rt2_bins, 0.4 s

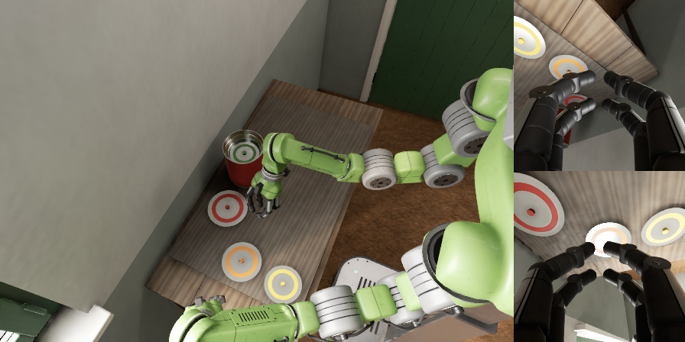R 537 90 202, 12 35 -93, -95 32 -1, 8, tips 18 -12 147, 18 12 146, -18 12 147, -18 -12 146. L 520 421 244, 25 -28 -93, 75 67 0, 8, tips 18 12 146, 18 -12 147, -18 -11 146, -18 11 146. Base. Camera 281 491 1167, 29 -46 -84, -90 -44 -6

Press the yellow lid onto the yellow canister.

0 84 178 97 128 128 128 239 128 128 128 128 128 128 128 128 128 128 128 128 128 128 128 128 128 128 238 128 128 128 128 128 128 128 128 128 128 128 128 128 128 128
